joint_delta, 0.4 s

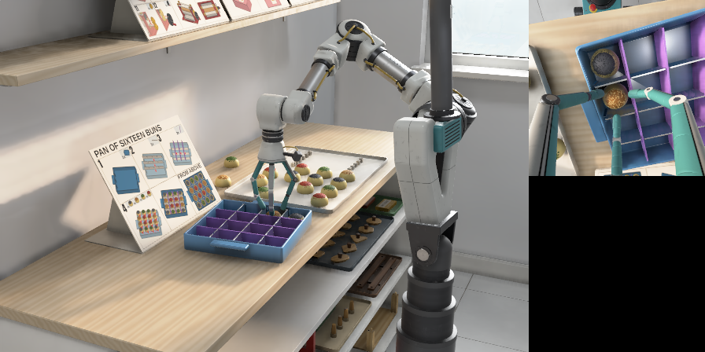R joints 125 12 -113 118 110 -64 37, 453 79 53, 0 0 -100, 51 86 0, 49, tips 0 -32 199, 26 15 199, -27 15 199. Torso joints 287. Base. Camera -609 1709 821, 53 -79 -33, -83 -55 0

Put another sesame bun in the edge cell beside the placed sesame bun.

R516538506484527472445508t500498500i505503501m497502500 B500500500
